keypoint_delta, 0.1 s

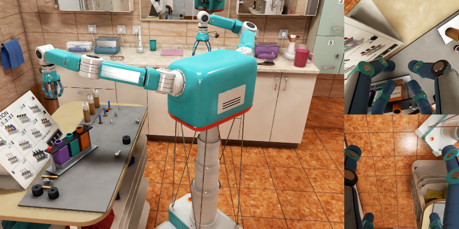R 190 549 1895, 0 100 0, -78 0 -63, 126, tips 0 -73 123, 72 0 123, 0 72 123, -72 0 123. L -587 623 1394, 2 100 -1, -4 1 100, 29, tips 0 21 123, 21 0 123, 0 -21 123, -22 0 123. Base. Camera 868, 0 47 88, 100 0 0

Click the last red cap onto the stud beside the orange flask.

R500500499i500500500r500500500 L500500499i500500500m500500500r500500500 B500500500
